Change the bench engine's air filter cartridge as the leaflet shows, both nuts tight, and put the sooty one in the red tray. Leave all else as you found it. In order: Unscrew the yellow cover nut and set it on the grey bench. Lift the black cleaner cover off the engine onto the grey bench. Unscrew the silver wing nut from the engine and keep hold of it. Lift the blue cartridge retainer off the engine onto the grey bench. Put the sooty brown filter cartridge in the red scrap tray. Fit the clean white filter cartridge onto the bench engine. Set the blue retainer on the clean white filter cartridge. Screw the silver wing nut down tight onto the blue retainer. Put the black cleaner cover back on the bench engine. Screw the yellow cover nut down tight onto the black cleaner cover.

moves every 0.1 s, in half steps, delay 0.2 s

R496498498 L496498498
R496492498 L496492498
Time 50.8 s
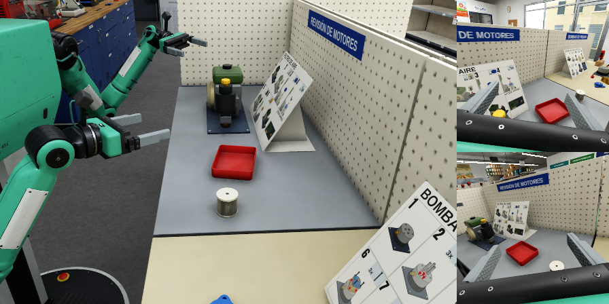C528 R457584436575508566566498425110e365652371 L468573584578506437437514423110e368639595

R499480498e503482500 L498478497e501482502
R499464498e501464502 L499462498e503464500
R496450498e503454500 L497450500e501452502
R496446498e510454500 L496446498e504452505
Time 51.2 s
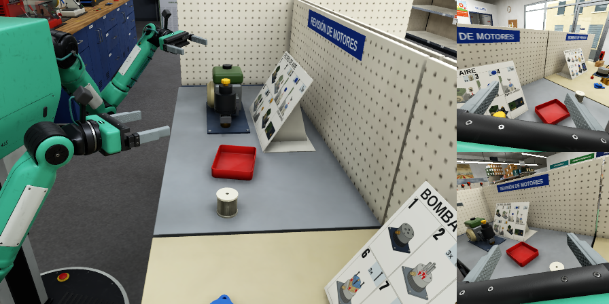C528 R457580436575508566566498425110e366648371 L469569583578506437437513423110e369635595

R497450500e507456500 L496448498e504454505
R499456498e500458500 L499456498e500458500
R496466498e488460501 L499466498e497462492
R496482498e486474501 L496482498e496478491
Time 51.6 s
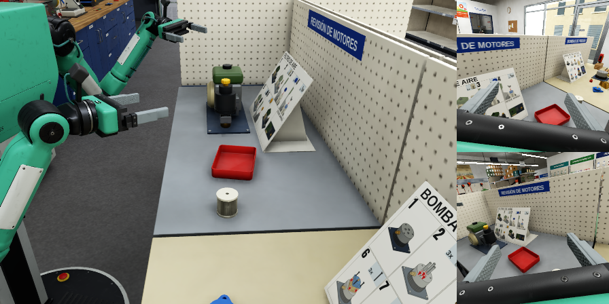C528 R457570436575508566566498425110e367639371 L468559584578506437437513423110e369625596

hold
hold
R499498498
hold
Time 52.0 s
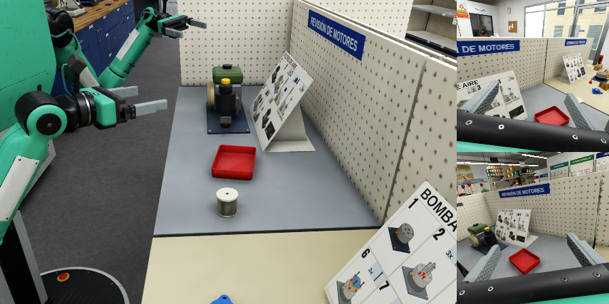C528 R457568436575508566566498425110e365635371 L468557584578506437437513423110e368623595

R497500500500500500462 L498496497500500500460
R495510514497496512500 L507500482502504499460
R497528530492492529500 L519508463503510498460
R502552536485494549500 L536516435503520498472
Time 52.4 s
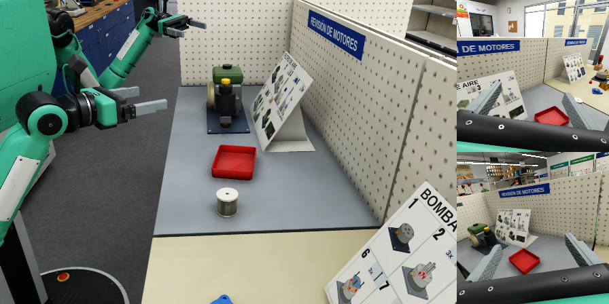C528 R457569438574511567567500426083e367635371 L469557582577507437436514424080e369623595

R500576530478498564500 L549522410506526498500
R500586500472512569500 L553522394509530496500
R499586466465526567500 L545518388511532494500
R499574436464538558500e556452465 L539512383512532493500
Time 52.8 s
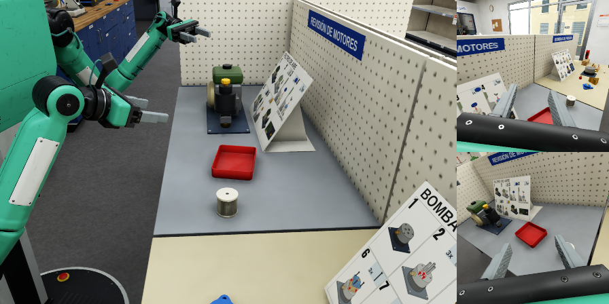C528 R458584443561549562563517424072e380629371 L479562566565508424425518437052e377621595

R499562416465546549500e546434432 L533510382514532492500
R500546402467550540500e537416407 L526506379513532490500
R500532394469552531500e527406404 L521506379514532489500
R498520408474546522500e517420424 L516504379517532489500
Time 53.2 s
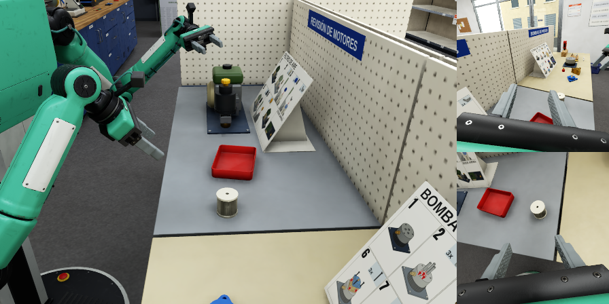C528 R458597429552580531534514407072e388621363 L487564544549512413414526456052e388619595

R497510430482534513500e510440447 L510504382519532488500
R497502462490518507500e505468474 L504504384519532488500
R496498485e503488490 L499504383519532485500e586482457
L493504382521534484500e587480449
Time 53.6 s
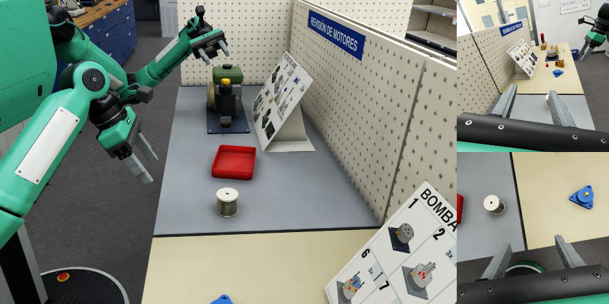C528 R458601411545589502503500400072e392603345 L491566516526522406409538484052e408613591

L486508380525534483500e588476443
L482510383528536481500
L478514389528536481500
L474520389531538479500
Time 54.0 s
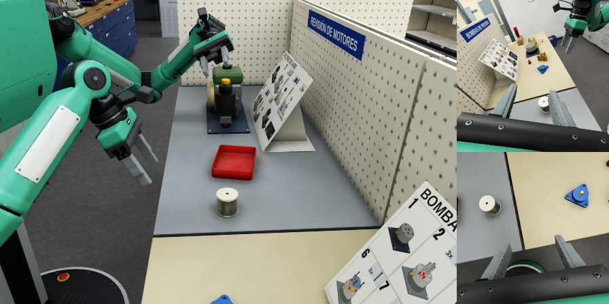C528 R458601411544590501503500400072e392603345 L490568494508534406413548510052e422610583

L469528390536540475500
L466542395545546470500
L465554408553548467500e573450411
L475564434559548465500e564444419
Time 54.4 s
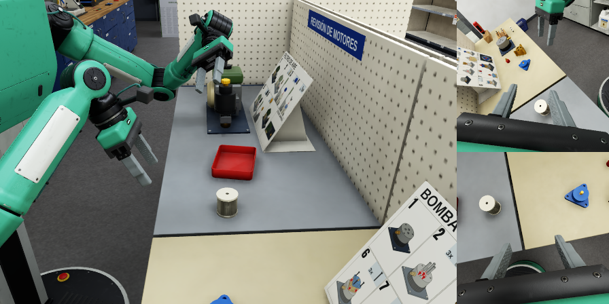C528 R458601411544590501503500400072e392603345 L484575468488561421433554552052e442600565

L485570461565548463500e563416447
L506572501572546463500e562374486
L526568538575540463500e555348503
L536548558563530470500e538362507
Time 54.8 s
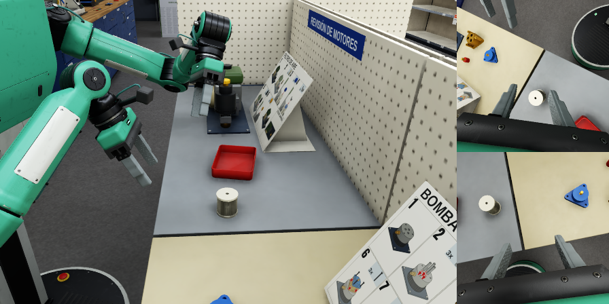C528 R458601411544590502503500400072e392603345 L481590458487592464471531590052e456582555

L534528557547520479500e521400501
L521512537526508491500e510444497
L507502515510502497500
hold
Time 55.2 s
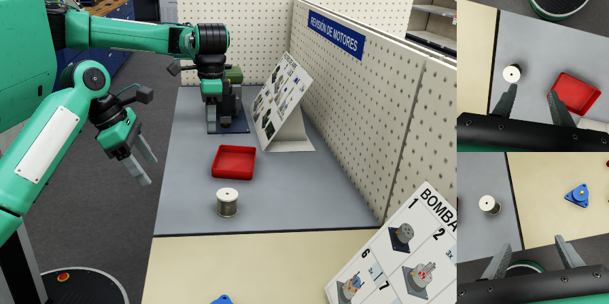C528 R458601411544590502503500400072e392603345 L489598468500600500488500599052e461560556

hold
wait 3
R496498501 L494498499
hold
L496498501
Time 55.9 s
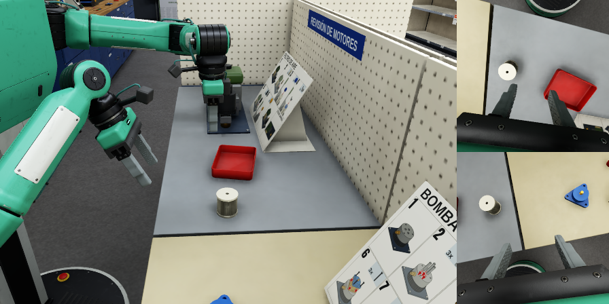C528 R458601411544590502503500400072e392603345 L488598469500600501488499599052e461559556

hold
R498498501
B500502501
B501510505
B502521511
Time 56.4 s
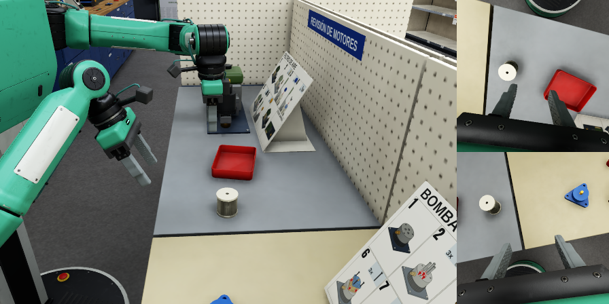C528 R458601411544590502503500400072e392603345 L488598469500600501488499599052e461559556

B502533517
B502543523
B503552528
B503559532
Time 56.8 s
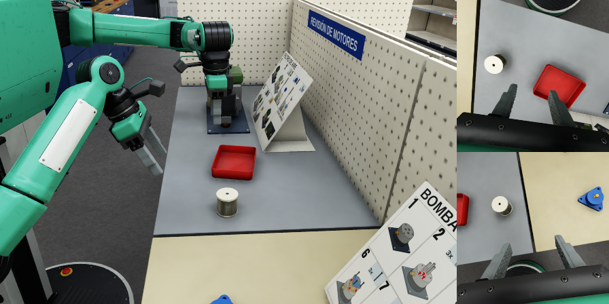C528 R463601425544590504507501400072e399603355 L491598484500600501485499599052e461559567

B503564534
B503567536
B503567536
B503565536
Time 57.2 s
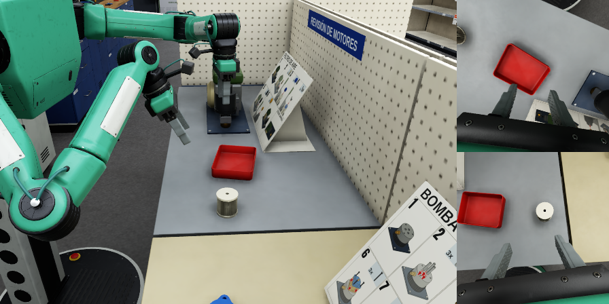C528 R475601468544590508517501402072e419603393 L496598529500600501474499597052e456559612

B503561533
B503555530
B502547525
B502537520
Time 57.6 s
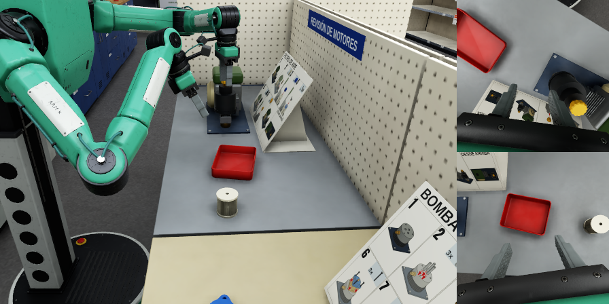C528 R481601508543590512527500404072e433603427 L496598571500600500465500594052e449559648

B502526514
B501515508
hold
hold
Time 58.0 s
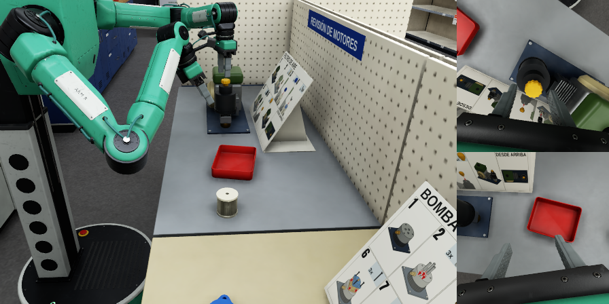C528 R482601525542590514531500405072e437603441 L495598589500600500461500592052e444559663

hold
hold
hold
hold
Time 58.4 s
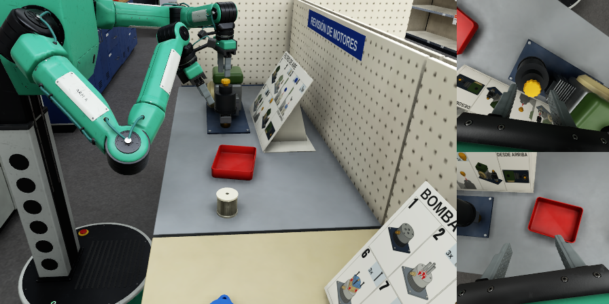C528 R482601525542590514531501405072e438603443 L495598588500600501461499592052e444559665

hold
hold
E498500
E484503
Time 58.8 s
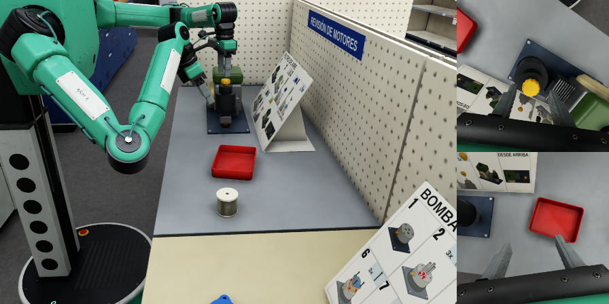C528 R482601525542590514531500405072e438603443 L495598589500600500461500592052e444559665

E458508
E424515
E392522
E367527
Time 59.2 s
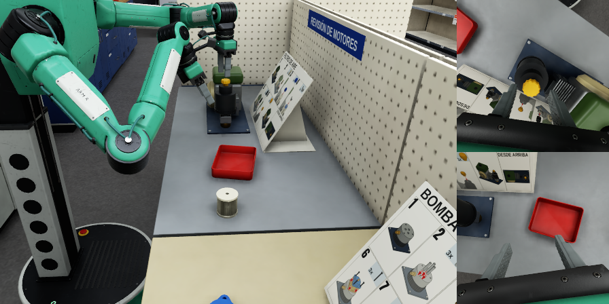C528 R482601525542590514531500405072e438603443 L495598589500600500461500592052e444559665

E353529
E352529
E363527
E386523
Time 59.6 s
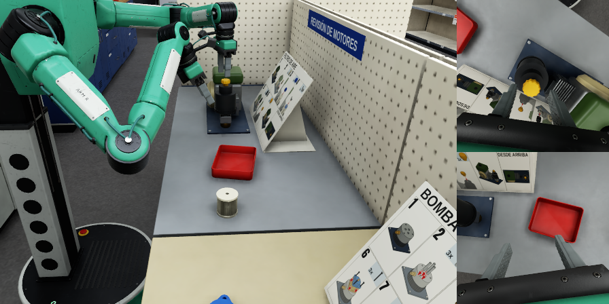C528 R482601525542590514531500405072e438603443 L495598589500600501461499592052e444559665

E419516
hold
hold
hold
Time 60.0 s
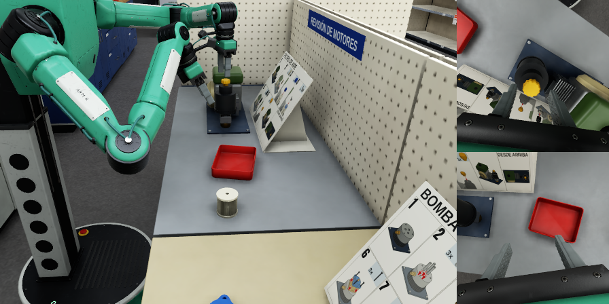C528 R482601525542590514531500405072e438603443 L495598589500600501461499592052e444559665

hold
hold
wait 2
L504516502500500500503
L510536503
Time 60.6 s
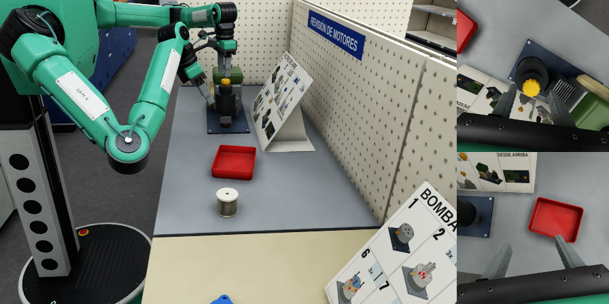C528 R482601525542590514531500405072e438603443 L495598589500600501461499592052e444559665

L506542502498500500500
L502536500
L498522500
hold
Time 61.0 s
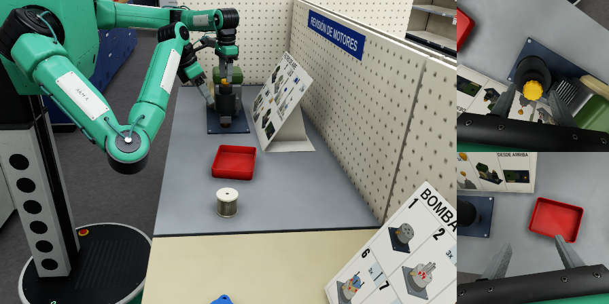C528 R482601525542590514531500405072e438603443 L496605589500600500461500592055e443563665

hold
L498498500500500500460
L498498502500500500460
L498498500500500500460
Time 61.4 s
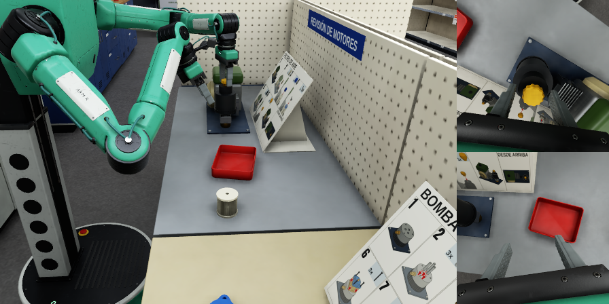C528 R482601525542590514531500405072e438603443 L496607589500600500461500592055e443563665

L498498500500500500490
L498498500500500498490
L498498500500500498490
L498498500500500500500
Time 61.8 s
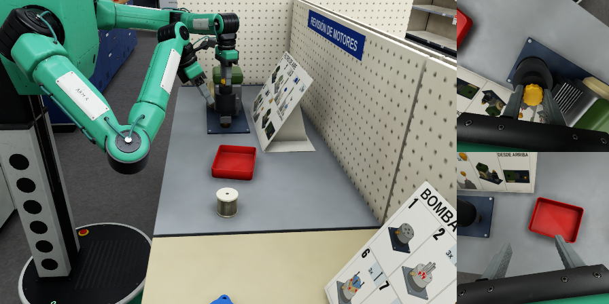C528 R482601525542590514531500405072e438603443 L496607589500600500461500592032e443563665

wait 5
L498498500500458500500
L498498500502414500500
L498496500502396500500
L498496500502394500500
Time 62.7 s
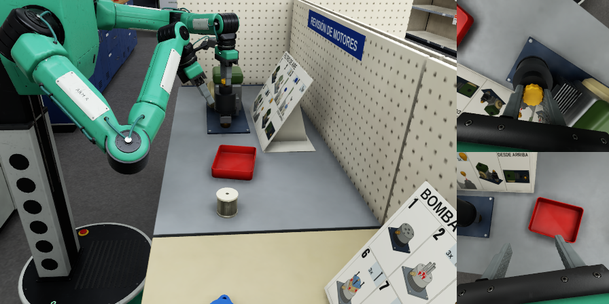C528 R482601525542590514531500405072e438603443 L496607589500600500451500587032e443564665

L498496500502394500500
L498496500502396498500
L498496498502396498500
L498496498502394500500
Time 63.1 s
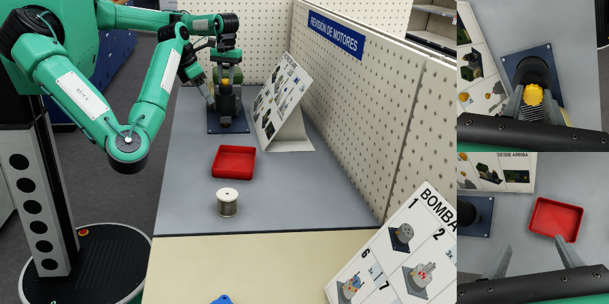C528 R482601525542590514531500405072e438603443 L496607589500600499402500519032e443567664

L498496498502394498500
L498496498502396498500e502490500
L498496498502396498500
L498494500502394498500
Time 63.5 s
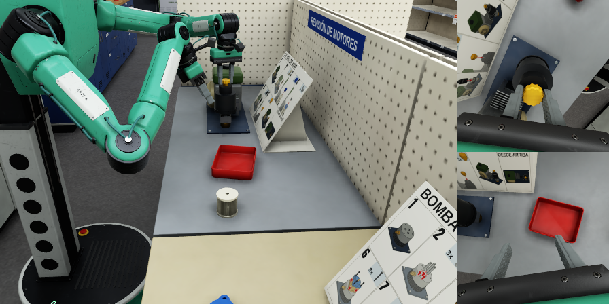C528 R482601525542590514531500405072e438603443 L496607589499600500416499446032e443568664

L500494500502394498500
L500494500502396498500
L500494500502396498500e504490498
L500494500504394498500e506478500
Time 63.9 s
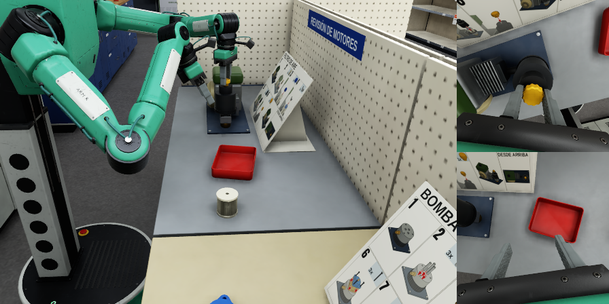C528 R482601525542590514531500405072e438603443 L496607589500600499477499403032e442569664

L500494500504394498500
L500494500502396500500
L500494500502394500500
L498494500502394500500
